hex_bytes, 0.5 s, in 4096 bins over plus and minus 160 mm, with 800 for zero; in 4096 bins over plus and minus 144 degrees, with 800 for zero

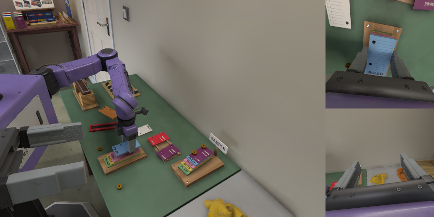R -112 219 198, 94 7 34, 35 -20 -91, 94. L -116 637 617, 1 100 0, 53 0 -85, 53. Base. Camera 708, 2 59 81, 100 -4 0

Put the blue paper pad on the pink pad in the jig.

8008008008008008000007F48009128017FF7F976E800800800
